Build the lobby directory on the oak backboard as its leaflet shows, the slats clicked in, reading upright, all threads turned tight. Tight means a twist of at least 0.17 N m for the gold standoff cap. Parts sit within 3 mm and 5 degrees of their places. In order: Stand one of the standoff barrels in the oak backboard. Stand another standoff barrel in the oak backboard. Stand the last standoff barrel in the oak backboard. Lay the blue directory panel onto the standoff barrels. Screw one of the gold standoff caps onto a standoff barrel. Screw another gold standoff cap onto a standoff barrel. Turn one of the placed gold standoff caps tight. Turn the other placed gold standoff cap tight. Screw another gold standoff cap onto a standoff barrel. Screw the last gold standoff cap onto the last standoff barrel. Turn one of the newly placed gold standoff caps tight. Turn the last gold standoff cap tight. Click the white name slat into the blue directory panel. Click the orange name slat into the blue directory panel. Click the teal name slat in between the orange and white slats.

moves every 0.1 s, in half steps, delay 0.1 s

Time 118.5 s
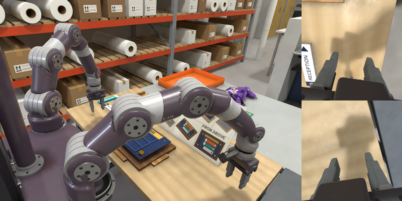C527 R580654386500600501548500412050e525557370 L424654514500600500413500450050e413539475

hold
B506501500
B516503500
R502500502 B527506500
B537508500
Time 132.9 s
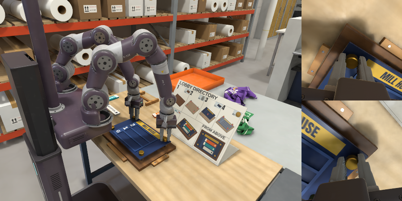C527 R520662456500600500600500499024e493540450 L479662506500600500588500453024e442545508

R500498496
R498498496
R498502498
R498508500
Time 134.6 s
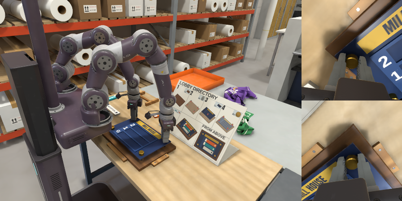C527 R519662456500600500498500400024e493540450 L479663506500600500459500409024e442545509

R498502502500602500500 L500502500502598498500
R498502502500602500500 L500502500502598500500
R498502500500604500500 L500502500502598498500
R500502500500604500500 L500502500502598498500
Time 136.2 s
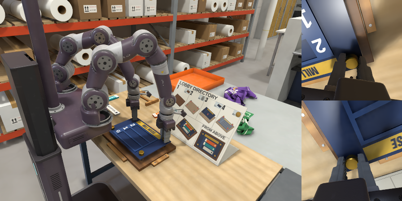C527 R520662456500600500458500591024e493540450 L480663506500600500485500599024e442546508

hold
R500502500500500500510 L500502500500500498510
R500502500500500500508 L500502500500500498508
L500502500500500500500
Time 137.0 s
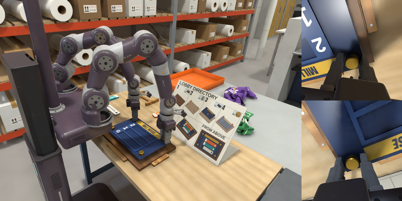C527 R520663456501600500445500584032e493541450 L480663506500600500471500596032e442546508

R498498500500394500500 L498498500498394500500
R498498500500390500500 L498498500498390500500
R498498500500390500500 L498498500500390500500
R496498500500392500500 L498498500500392500500
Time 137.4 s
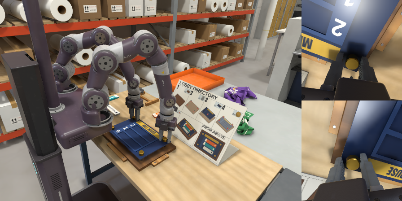C527 R520663456501600500401501517032e494541450 L480663506500600500410500544032e442546508

R496498500500390500500 L498500500500390500500
R498498500500390500500 L496500500498390500500
R498498500500390500500 L496498500498390500500
R498498500500392500500 L498498500500392502500
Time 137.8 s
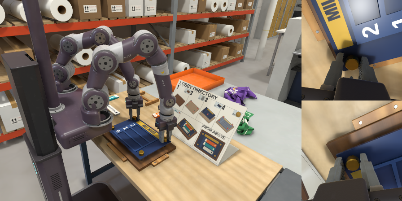C527 R520663456501600500421501438032e494541450 L480663506501600500407500463032e442546508

R496498500498392500500 L498498500500392502500
R498498500498390500500 L498498500498390500500
R498498500500390500500 L498498500498390500500
R498498500500390500500 L496498500500390500500
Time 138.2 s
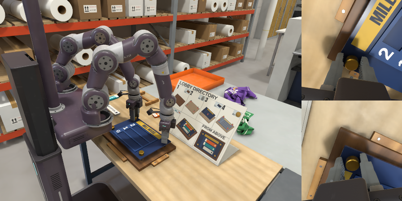C527 R520663456501600500493500400032e494541450 L480663506500600500465500406032e442546508

R496498500500390500500 L498498500500390500500
R496498500500390500500 L498498500498390500500
R498498500498392500500 L498500500498392500500
R498498500498392500500 L496498500500392500500
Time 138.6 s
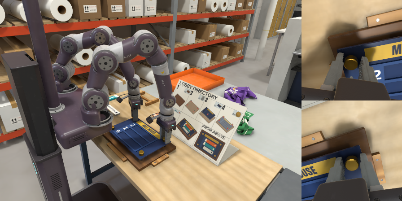C527 R520663456500600500569500428032e494541450 L480663506500600500546500411032e442546508

R498498500500390500500 L496498500500390500500
R498498500500390500500 L498498500498390500500
R496498500500390500500 L498498500498390500500
R496498500500390500500 L498498500500390500500
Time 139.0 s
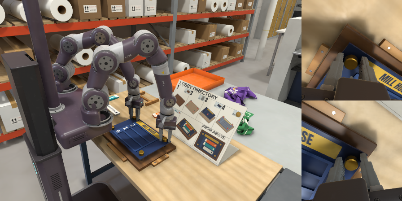C527 R520663456500600500600500503032e494540450 L480663506500600500597500475032e442546508

R498498500500392500500 L498498500500392500500
R498498500500392500500 L498498500498392500500
R498498500500390500500 L498498500498390500500
R496498500500390498500 L498498500500392500500
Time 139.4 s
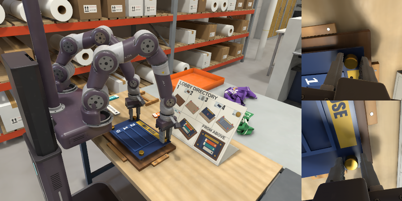C527 R520663456500600500565500576032e494541450 L480663506500600499584500555032e442546509

R496498500500392498500 L496498500500392500500
R498498500500400500500 L496498500500398500500
R498498500500436500500 L498498500500436500500
R498498500500478500500 L498500500500478500500
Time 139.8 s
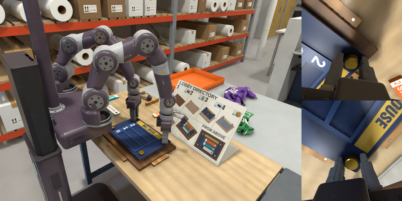C527 R520663456500600500502500600032e494540450 L480663506500600500530500595032e442546508

hold
R498498500500500500468 L498498500500502500468
hold
hold
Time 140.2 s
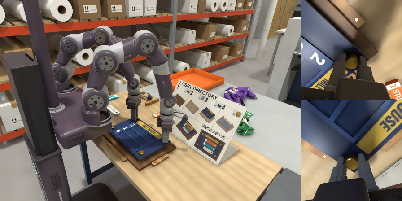C527 R520663456500600500500500600024e494540450 L480663506500600500529500596024e442546508

hold
R496498500500508500500 L498498500500508498500
R496498500500548500500 L498498500500546498500
R496498500500588500500 L498498500502586498500
R496498500500606500500 L498498500502606498500
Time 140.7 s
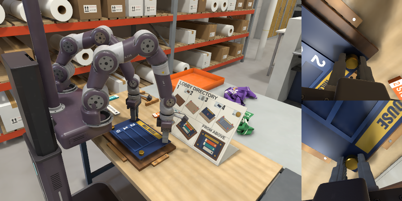C527 R520663456500600500525500597024e494540450 L480663506500600500551500586024e442546508

R498498500500610500500 L498498500502610500500
R498498502500610500500 L498498500502610500500
R498498502500610500500 L498498500500610498500
R498498502500608500500 L500498502500608498500
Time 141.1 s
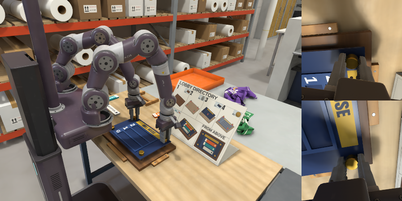C527 R520663456500600500588500547024e494541450 L479663506500600500598500520024e442546508

R498498502500608500500 L500498502500608498500
R498498502500610500500 L500498502500610498500
R500498502500610500500 L500498502500610498500
R500498502500610500500 L500498502500610498500
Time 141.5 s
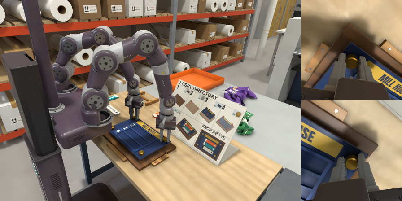C527 R519663456500600500594500466024e494541450 L479663506500600500581500441024e442546508

R500498502500610498500 L502498500500610498500
R500498502500608498500 L502498500500608498500
R502498502500608500500 L502498500500608496500
R502498502500610500500 L502498500500610496500
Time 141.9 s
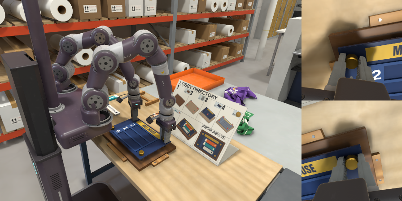C527 R519663456500600500538500408024e494541450 L479663506499600500511500401024e442546508

R502498502500610498500 L502498500500610498500
R502498500500610498500 L500498500502610498500
R500498500500610498500 L500498498502610498500
R500498500500608498500 L500498498502608498500
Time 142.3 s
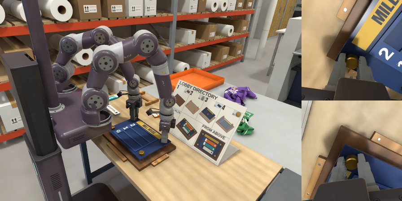C527 R519663456500600500457500410024e494541450 L479663506500600500433500426024e442546508

R500498500500608500500 L500498498502608498500
R500498500500610500500 L500498498502610498500
R500498500500610498500 L500498498500610498500
R500498498500610498500 L498498498500608498500
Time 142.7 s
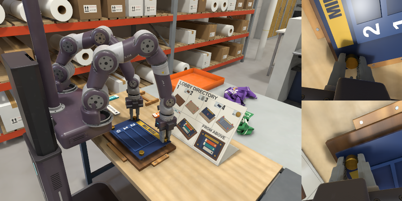C527 R520663457500600500404500471024e494541450 L480663507500600500400500499024e442546508

R498498498500608500500 L498498498500608498500
R498498498500608500500 L498498498500610498500
R498498498500610498500 L498498498500610498500
R498498498500610498500 L498498498500608498500
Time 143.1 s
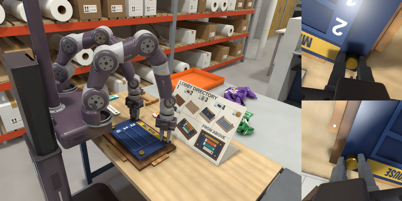C527 R520663456500600500414500551024e494541450 L480663506500600500432500573024e442546508

R498498498500602500500 L496498498500602498500
R496498498500562500500 L496498498500564498500
hold
R496498500
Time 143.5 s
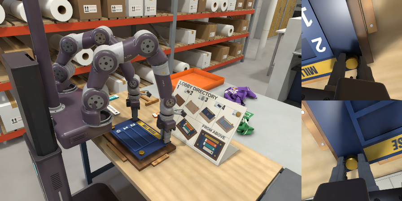C527 R520663456500600500458500591024e494541450 L480663506500600500485500599024e442546508

R496498500500500500500
hold
R496498500500500500510 L496498498500500500510
R496498500500500500508 L496498498500500500508
hold
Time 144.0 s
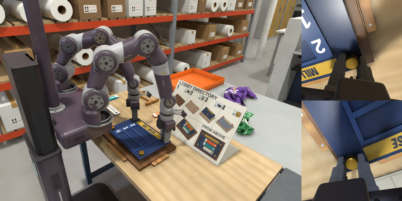C527 R520663456500600500458500591033e494541450 L480663506500600500486500599033e442546508

hold
R498498500500492500500 L498500502498492500500
R498498500500454500500 L498500502498452500500
R498498500500412500500 L498498500500412500500
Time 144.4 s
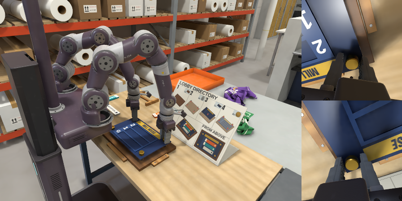C527 R520663456500600500452500588032e494541450 L480663506500600499478501598032e442546508

R498498500500394500500 L496498500500394500500
R498498500500392500500 L496498500500392500500
R498498500500390498500 L498498500500390500500
R498498500500390498500 L498498500498390500500
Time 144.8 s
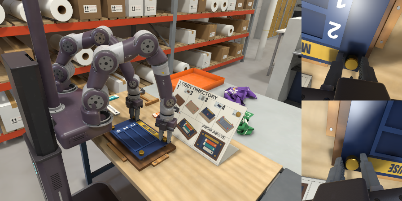C527 R520663456500600500404500527032e494541450 L480663506500600500415500553032e442546508

R496496500500390500500 L498498500498390500500
R498496500500390500500 L498498500500390502500
R498498500500390500500 L498498500500390502500
R498498500500390500500 L496498500498390500500
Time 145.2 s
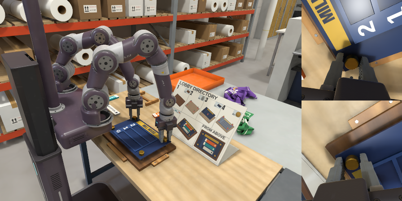C527 R520663456501600500415501447032e494541450 L480663506500600500404500473032e442546508

R498498500500390500500 L496498500498390500500
R498498500498392500500 L498498500500390500500
R496498500498392500500 L498500500500392500500
R496498500500390500500 L498500500498392500500
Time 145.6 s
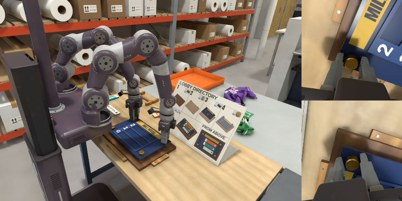C527 R520663456500600500482500402032e494541451 L480663506500600500456500410032e442546508

R498498500500390500500 L496498500498390500500
R498498500500392500500 L498498500500390500500
R498498500500392500500 L498498500500392500500
R498498500500390500500 L498498500498390500500
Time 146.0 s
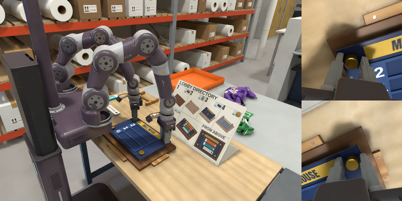C527 R520663456500600500561500421032e494541450 L480663506500600500537500407032e442546508

R498498500498390500500 L496498500498390500500
R496498500498390500500 L496498500498390500500
R496498500500390500500 L498498500498392500500
R498498500500390500500 L498498500500392500500
